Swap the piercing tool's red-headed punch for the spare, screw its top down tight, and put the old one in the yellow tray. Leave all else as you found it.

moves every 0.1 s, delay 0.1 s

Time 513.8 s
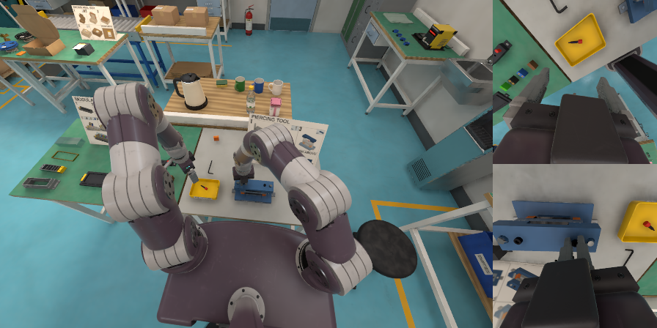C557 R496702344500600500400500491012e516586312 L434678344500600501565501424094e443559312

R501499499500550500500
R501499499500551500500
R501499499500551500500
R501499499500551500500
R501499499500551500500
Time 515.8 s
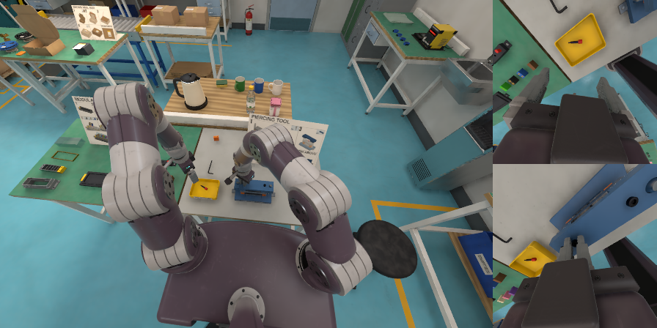C557 R496702344500600500576500436012e516586311 L434678344500600501565501424094e443559312

R500499498500551501500
R500499498500551501500
R500499498500551500500
R500499498500552500500
R500499498500552501500
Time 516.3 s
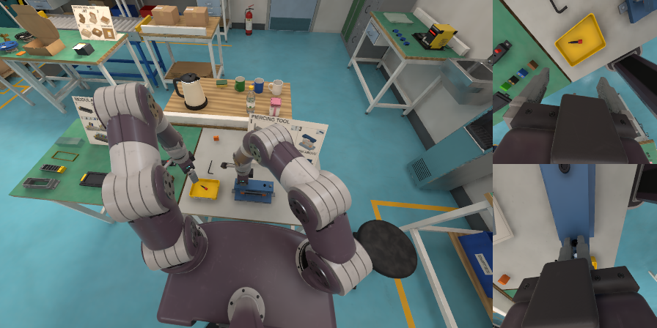C557 R496702344500600500488500401012e515586311 L434678344500600501565501424094e443559312

R500499499500547501500
R500499499500529500500
R500499499500510500500
hold
hold
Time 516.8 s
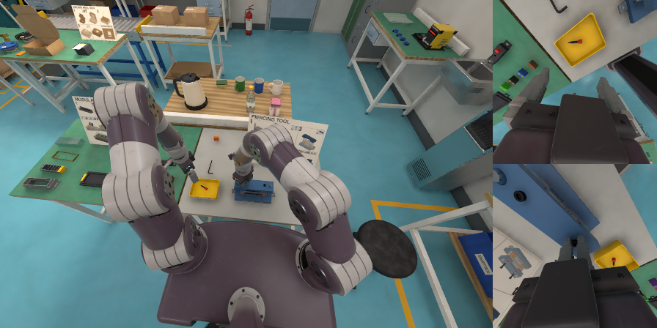C557 R496702344500600500437500422012e515586312 L434678344500600501565501424094e443559312

R500499499500500501510
R500499499500500501507
R501499499500499500500
hold
R501498499500496500500
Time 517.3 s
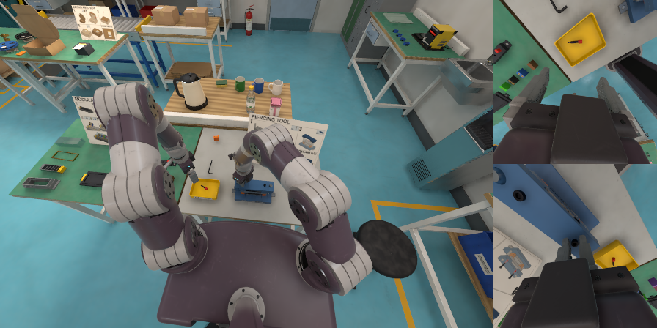C557 R496702344500600500437500422019e516586312 L434678344500600501565501424094e443559312

R501495499500488500500
R501495499500475500500
R501497498500460500500
R500499499500450500500
R500499499500448500500
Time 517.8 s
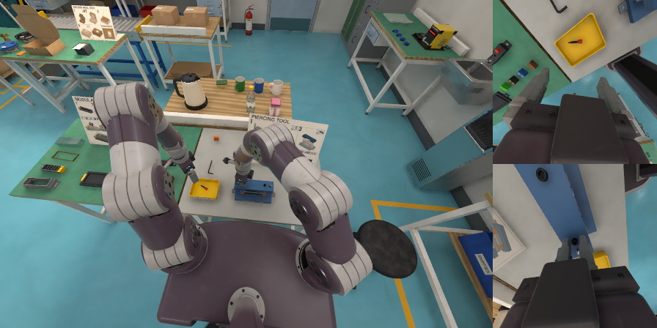C557 R496701344500600500481500402019e516585311 L434678344500600501565501424094e443559312

R501499499500448500500
R501499499500447500500
R501500499500447500500
R501500499500448500500
R501499499500448500500
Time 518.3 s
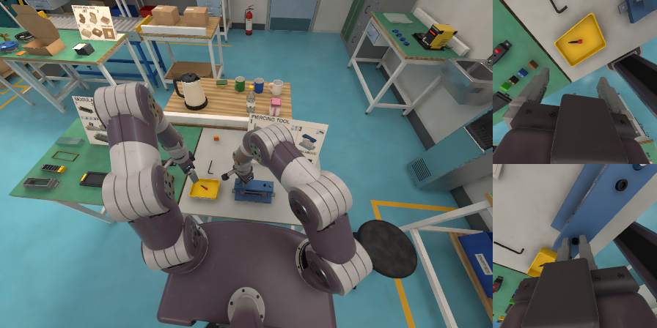C557 R495701344500600500573500432019e516585311 L434678344500600501565501424094e443559312

R501499499500448500500
R501499499500448500500
R501499499500447500500
R501499499500447500500
R501499499500448500500
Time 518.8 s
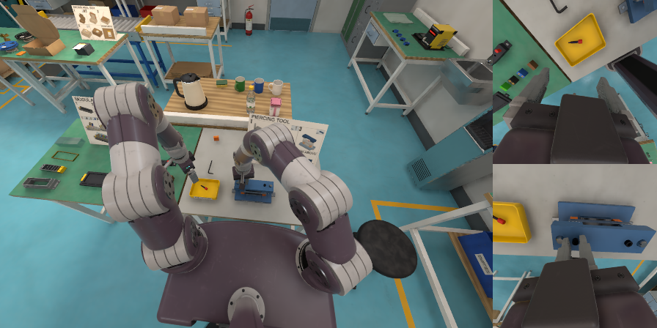C557 R496701344500600500597500526019e516585311 L434678344500600501565501424094e443559312

R501499498500448500500
R501499498500448500500
R501499499500448499500
R501499500500448499500
R501499499500447500500
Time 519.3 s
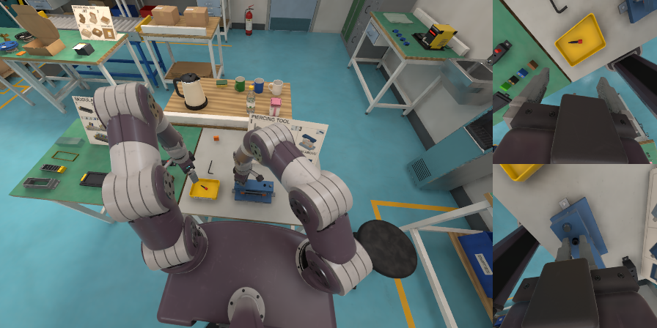C557 R496701344500600500530500595019e516585312 L434678344500600501565501424094e443559312

R501499499500447500500
R501499499500448500500
R500500499500448500500
R501500499501448501500
R501499499501448501500
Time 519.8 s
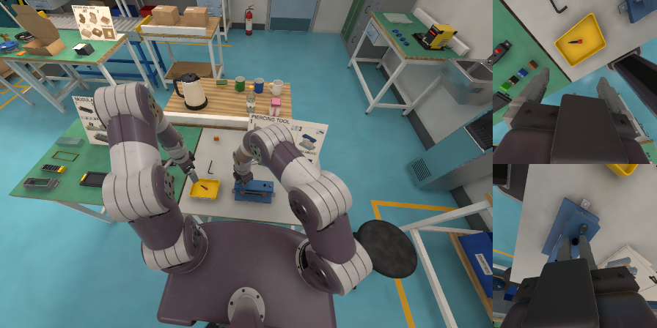C557 R495701344500600500435500576019e516585312 L434678344500600501565501424094e443559312

R501499499500448500500
R501499499500447499500
R501500499500455500500
R500502499500469500500
R501503499500483500500
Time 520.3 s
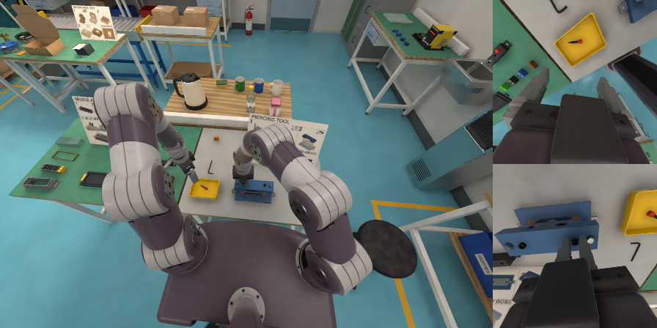C557 R496701344500600500400500494019e516585312 L434678344500600501565501424094e443559312

hold
R501499499501499501500
hold
R501499499500500500500
hold
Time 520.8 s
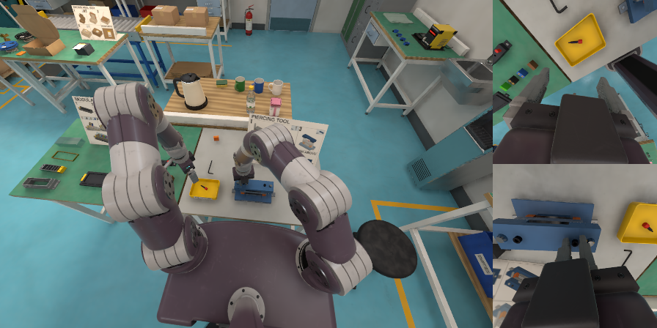C557 R496702344500600500401500484019e516586312 L434678344500600501565501424094e443559312

R501500499500500500481
hold
hold
hold
R500499498500512500500
R500499498500533500500
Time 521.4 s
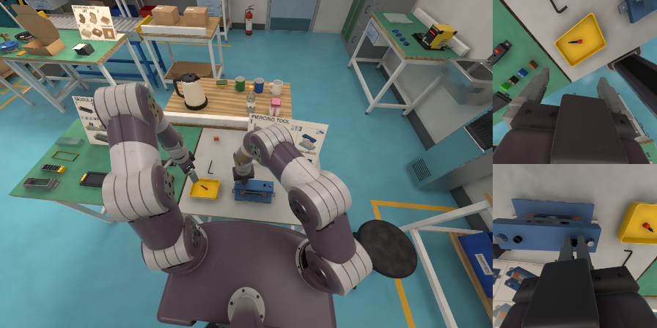C557 R496702344500600500401500484011e516586312 L434678344500600501565501424094e443559312

R501499498500547500500
R501499498500551500500
R501499498500551500500
R500499498500551500500
R500499499500551501500
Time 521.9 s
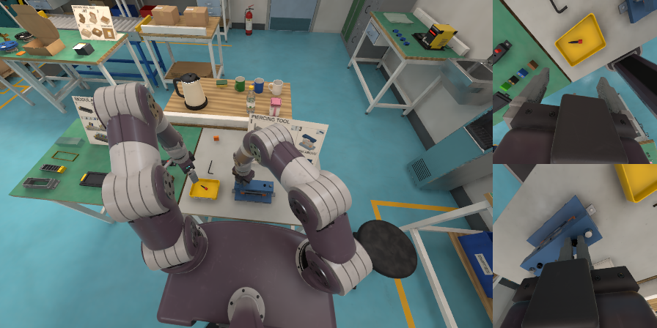C557 R496702344500600500421500562011e516586312 L434678344500600501565501424094e443559312

R500499498500551501500
R501499498500552500500
R501500498500552500500
R500500498500551500500
R500500498500551501500
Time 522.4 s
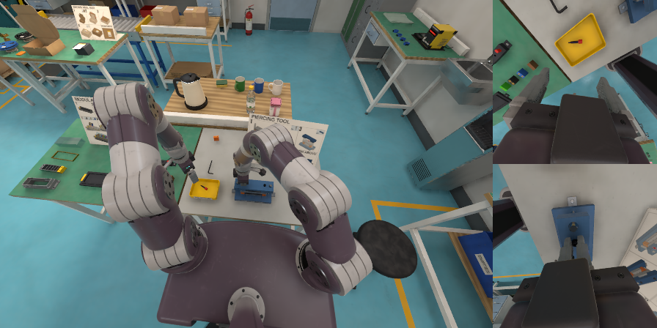C557 R496702344500600500509500600011e516586311 L434678344500600501565501424094e443559312

R500500498500551501500
R500500499499551501500
R501500499499551501500
R501500499500551500500
R500500499500551500500
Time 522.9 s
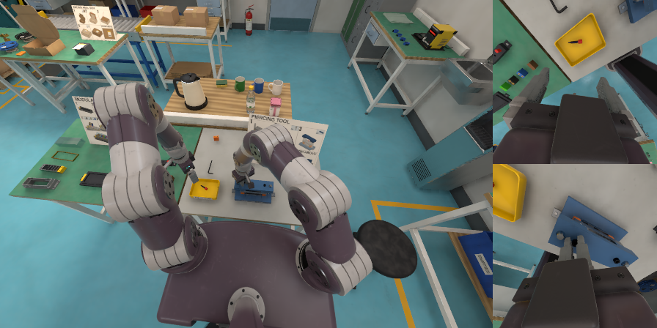C557 R496702344500600500588500547011e516586312 L434678344500600501565501424094e443559312

R500500498500551501500
R500500498500551501500
R500500499500552501500
R500500499500552500500
R501500499500551500500
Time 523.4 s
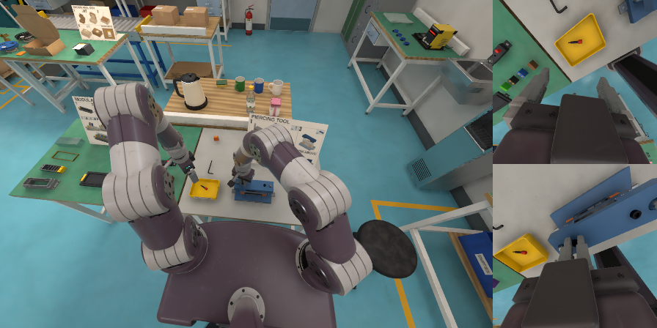C557 R496702344500600500588500452011e516586312 L434678344500600501565501424094e443559312

R501500499500551501500
R501500499500551501500
R501500499501551500500
R501500499501551500500
R500500499500551500500
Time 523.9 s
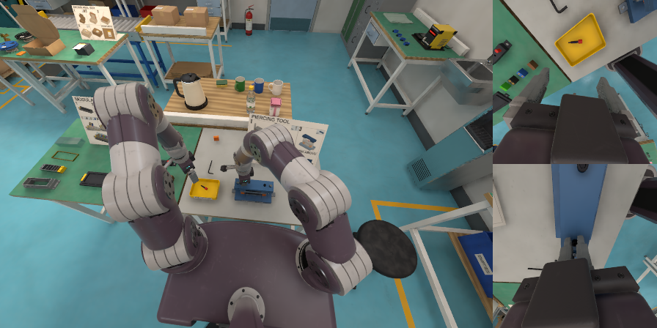C557 R496702344500600500508500400011e516586312 L434678344500600501565501424094e443559312

R500500498500552500500
R501500498500540500500
R501500498500518500500
hold
hold
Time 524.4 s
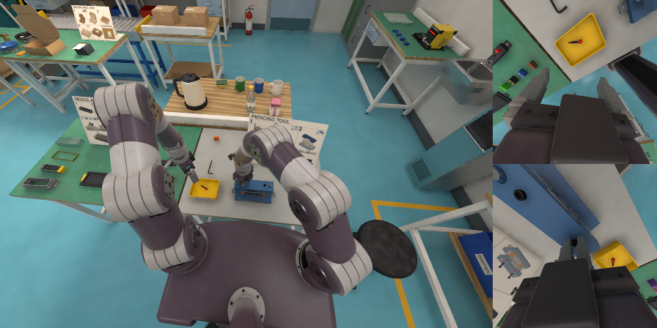C557 R496702344500600500437500422011e516586312 L434678344500600501565501424094e443559312

R501499498500500500510
R501499498500500500507
hold
R500499500
R500499500500498501500
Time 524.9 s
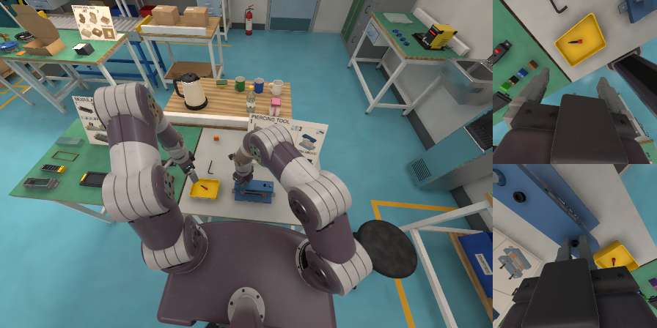C557 R496702343500600500437500422018e516586312 L434678344500600501565501424094e443559312

R501496499500491501500
R501494499500482500500
R501495499500467500500
R501498499501454500500
R501499499501449500500
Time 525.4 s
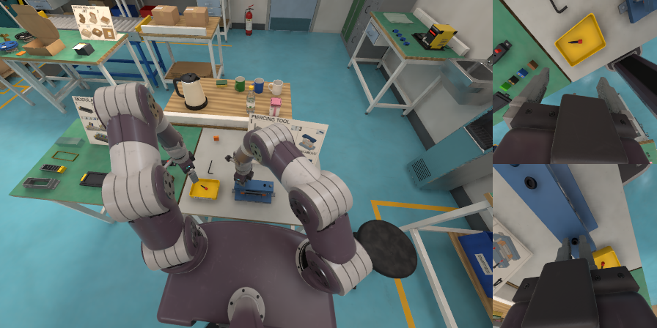C557 R496701344500600500463499407018e516585311 L434678344500600501565501424094e443559312

R501499499500448500500
R501499499500448500500
R501499499500448500500
R501499499500448500500
R500499499500447500500
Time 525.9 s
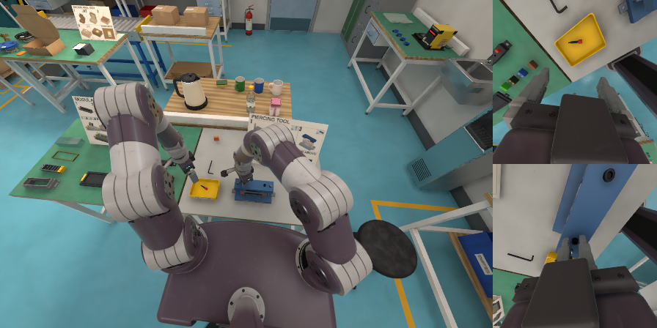C557 R496701344500600500558500418018e516585311 L434678344500600501565501424094e443559312

R500499499500447500500
R501499499500448500500
R501499499500448500500
R501500499500448500500
R501500499501448500500
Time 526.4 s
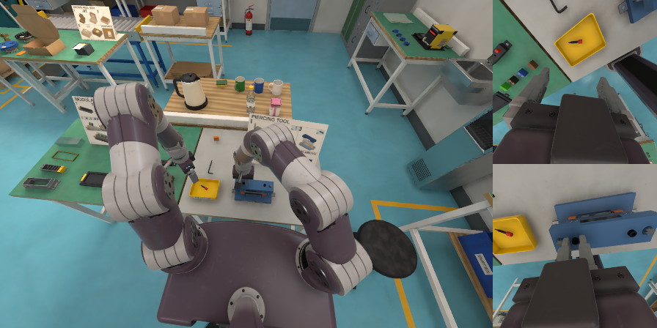C557 R496700344499600500600501506018e516585311 L434678344500600501565501424094e443559312

R501499499501447500500
R501499499500447499500
R501499499500448499500
R501499499500448500500
R501499499500448500500
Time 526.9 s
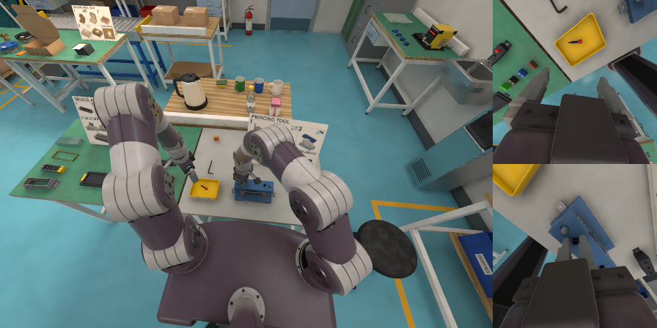C557 R496701344500600500548500588018e516585311 L434678344500600501565501424094e443559312

R501499499500448500500
R500499499500448500500
R501499499500448500500
R501499499501447500500
R501499499501447500500
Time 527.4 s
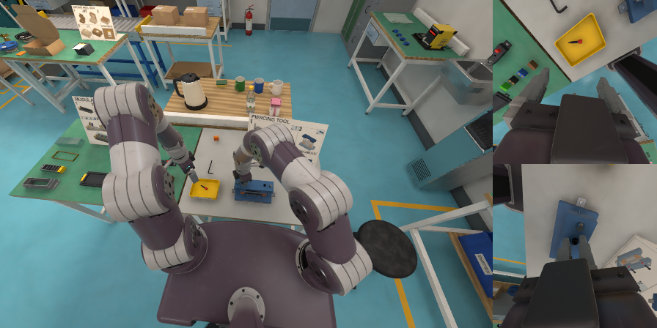C557 R496700344500600500452500587018e516585311 L434678344500600501565501424094e443559312

R501499499500448500500
R501499499500448500500
R501500499500450500500
R501502498500462500500
R501504499500476500500
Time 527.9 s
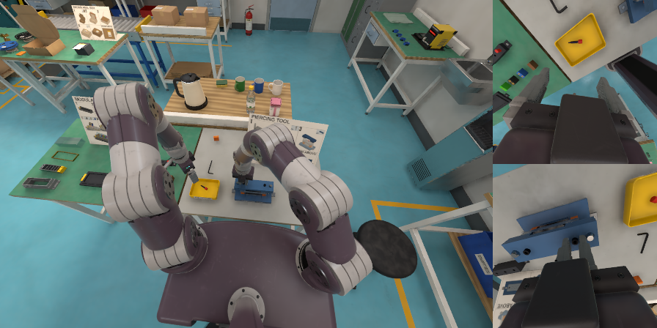C557 R496701344500600500400500506018e516585311 L434678344500600501565501424094e443559312

R501503499500488500500
hold
hold
R500499499500501501481
hold
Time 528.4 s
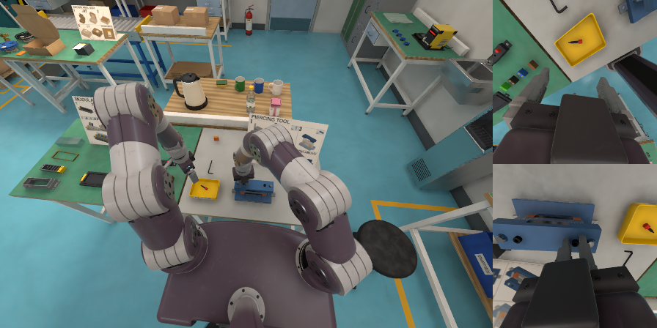C557 R496702344500600500401500484018e516586312 L434678344500600501565501424094e443559312

hold
hold
R501499499500503500500
R501499499500522500500
R501499499500542500500
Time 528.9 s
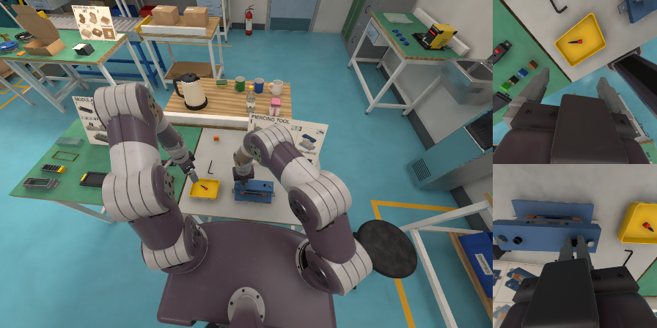C557 R496702344500600500401499486011e516586312 L434678344500600501565501424094e443559312

R501499499500549500500
R501499499500551500500
R501499499500551500500
R501499499500551500500
R501499499500551500500
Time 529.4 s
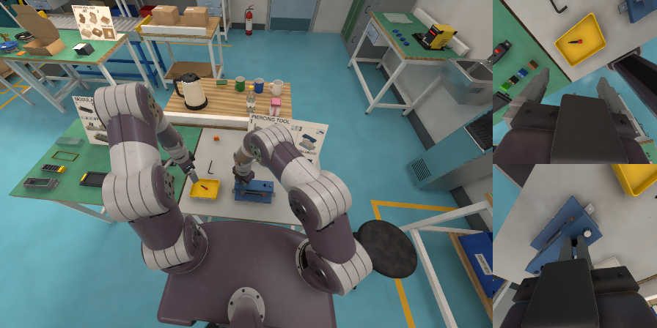C557 R496702344499600500428500569011e516586312 L434678344500600501565501424094e444559312

R501499499500551500500
R501499499500552500500
R501499499500552500500
R501499499500551500500
R501500499500551500500
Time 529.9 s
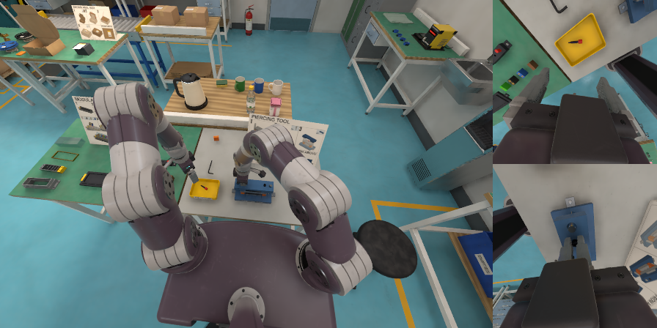C557 R496702344500600500519500598011e516586312 L434678344500600501565501424094e444559312

R501500498500551500500
R501500498500551500500
R501500498500551501500
R501500498500551501500
R501500498500552500500
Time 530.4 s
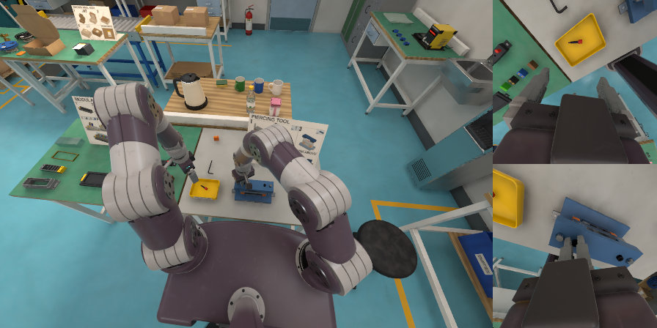C557 R496702344500600500592500539011e516586312 L434678344500600501565501424094e443559312

R501500498499552500500
R501500498500551501500
R501500498500551501500
R500500498500551501500
R500500498500551500500
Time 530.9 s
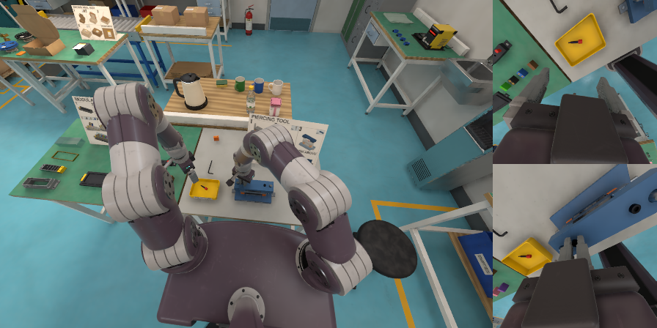C557 R496702344500600500583500444011e516586312 L434678344500600501565501424094e443559312

R500500498500551500500
R500500498500552501500
R500500498500552501500
R500500499500551501500
R500500499500551500500
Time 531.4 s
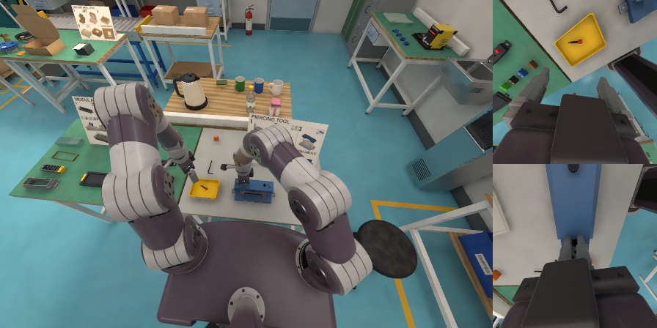C557 R496702344500600500498500400011e516586312 L434678344500600501565501424094e443559312

R500500499500548500500
R500500499500529501500
R500500499500510501500
hold
hold
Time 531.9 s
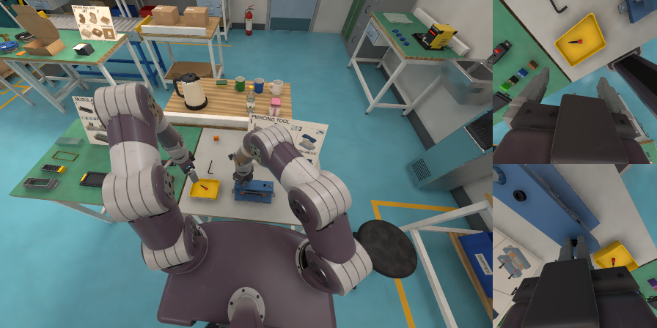C557 R496702344500600500437500422011e516586312 L434678344500600501565501424094e443559312

R500500499500499500510
R500500499500499500507
R500498499500498500500
R501495499500492501500
R501493499500482501500
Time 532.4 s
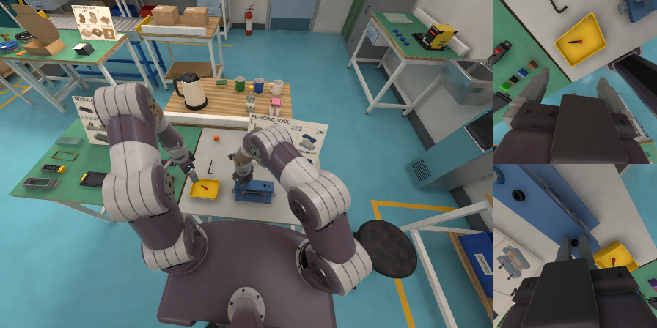C557 R496702344500600500438500422018e516586312 L434678344500600501565501424094e443559312

R501494499500467500500
R501497499500454500500
R501499499500449500500
R501500499501448500500
R501499499500447500500
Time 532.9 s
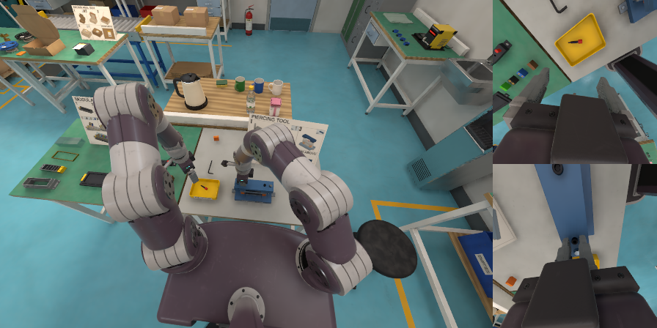C557 R496700344500600500501500400018e516585311 L434678344500600501565501424094e443559312

R501499499500447500500
R501499499500448500500
R501499499500448500500
R500499499500448500500
R501499499500448500500
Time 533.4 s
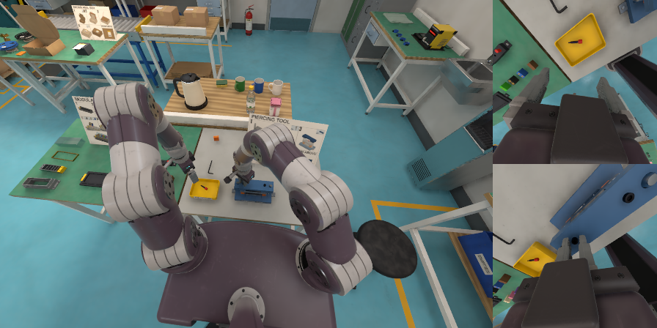C557 R496700344500600500585500448018e516585311 L434678344500600501565501424094e443559312

R501499499500447500500
R501499499500447500500
R501499499500448500500
R501499499500448500500
R501500499500448500500
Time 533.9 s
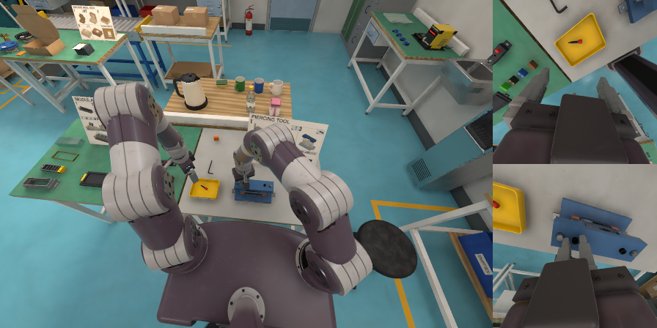C557 R496700344500600500589500545018e516585311 L434678344500600501565501424094e443559312

R501500499500448500500
R501499499501447500500
R500499499501447500500
R500499499500448500500
R501499499500448500500
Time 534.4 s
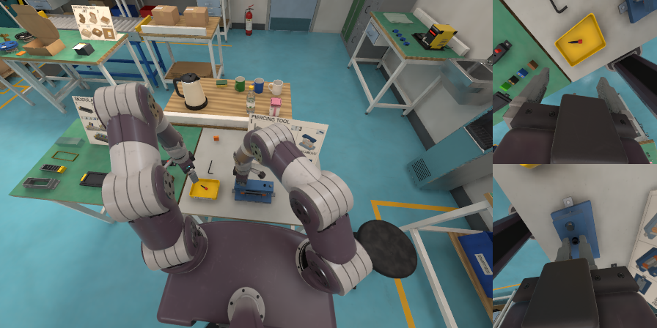C557 R496701344500600500509500600018e516585311 L434678344500600501565501424094e443559312

R501499499500448500500
R501499499501448500500
R501499499501447500500
R501499499500447500500
R501499499500448500500
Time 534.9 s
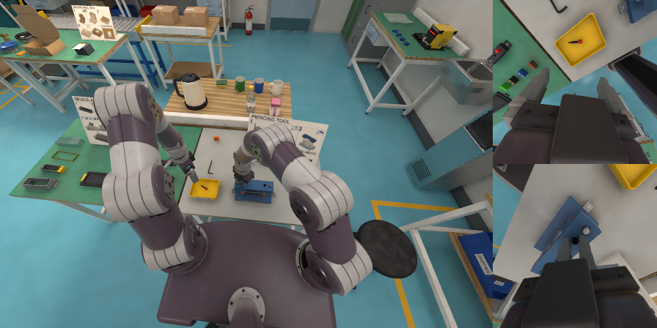C557 R496701344500600500421500561018e516585311 L434678344500600501565501424094e443559312

R501500499500450500500
R501503499500462500500
R500505499501476500500
R501503499501489500500
R501500499500497500500
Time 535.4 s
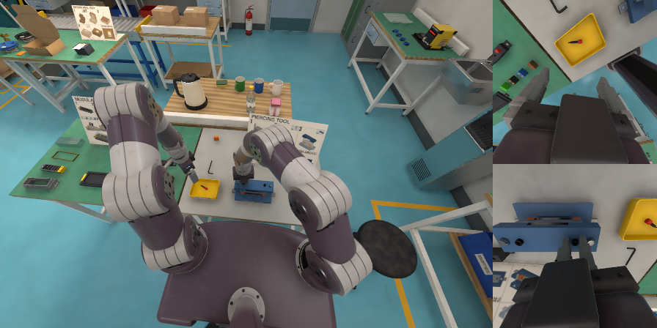C557 R496702344500600500401500486018e516586312 L434678344500600501565501424094e443559312

hold
hold
R501499499500500501481
hold
hold
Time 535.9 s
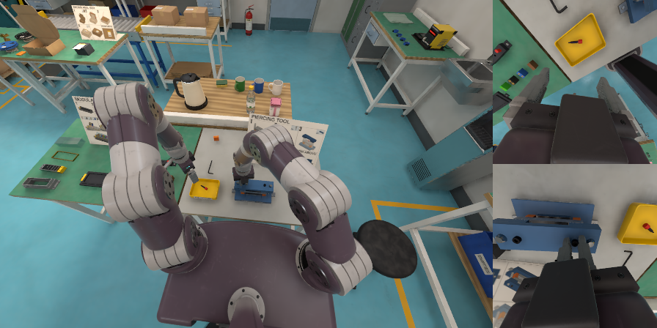C557 R496702344500600500401500483012e516586312 L434678344500600501565501424094e443559312

hold
R501500499500504500500
R501500499500522500500
R501500499500542500500
R501500499500550500500
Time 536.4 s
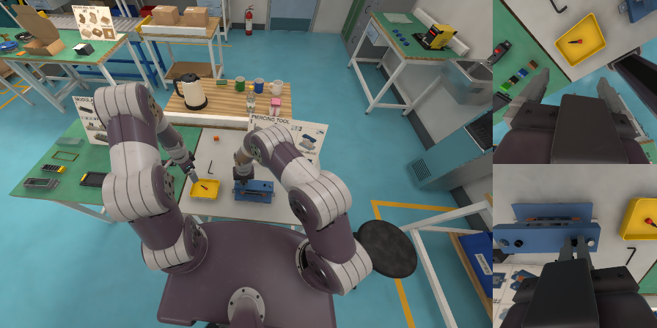C557 R496702344499600500400499498012e516586312 L434678344500600501565501424094e443559312

R501500499500551500500
R501500499500551500500
R501500499500551500500
R501500499500551500500
R501500499500551500500
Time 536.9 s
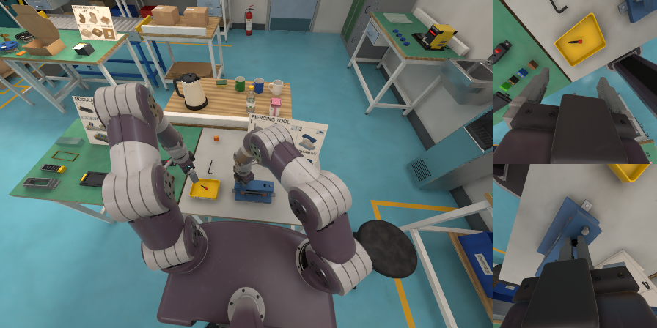C557 R496702344500600500443500582012e516586312 L434678344500600501565501424094e443559312

R501500499500552500500
R501500499500552500500
R501500499500551500500
R501500499500551501500
R501500499500551501500
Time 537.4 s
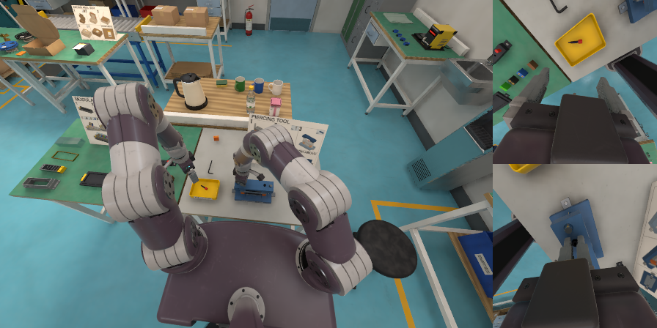C557 R496702344500600500537500593012e516586312 L434678344500600501565501424094e443559312

R501500499500551500500
R501500499499551500500
R501500499500551501500
R501500499500552501500
R501500498500550500500
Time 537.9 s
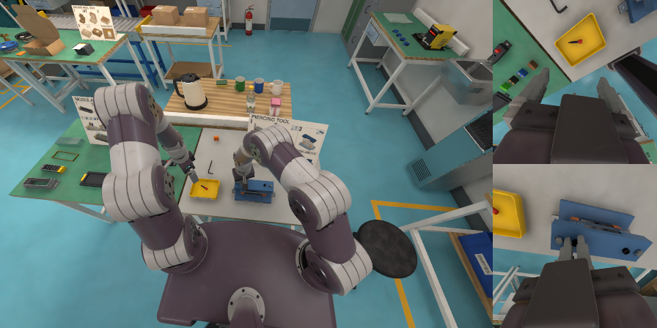C557 R496702344500600500598500520012e516586312 L434678344500600501565501424094e444559312

R501500499500537500500
R501499499500490501500
hold
hold
hold
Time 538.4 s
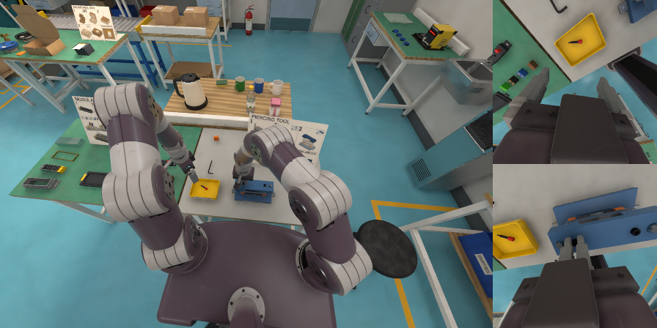C557 R496702344499600500599501490011e516586312 L434678344500600501565501424094e443559312

hold
R501500499500499500510
R501500499500500500508
R501500499
hold
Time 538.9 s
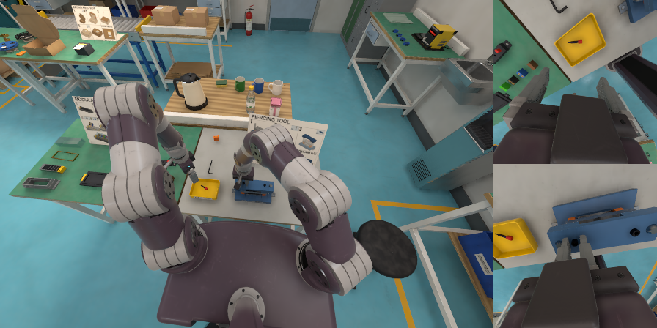C557 R496703344499600500600501490018e516587312 L434678344500600501565501424094e443559312

hold
hold
R501489499 L503502507500496500460
R501479499500502500500 L505505518501492500460
R505474499501512503500 L508508530501488500460
R509473499502524506500 L510511539502484500470
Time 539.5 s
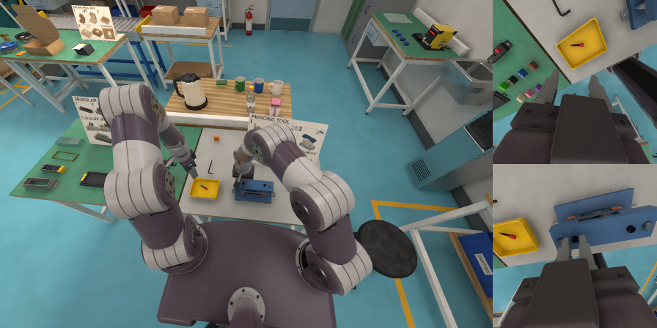C557 R496698344499600500599501489019e517583311 L435679348500600501569501428054e444561314

R512478499501531509500 L511512543502482499500
R513485498500535510505 L511512544502481499500
R513488498498536510500 L511513545503480499500
R513489498497536511500 L511513545503481499500
R513489498496536512500 L511514544503481499500
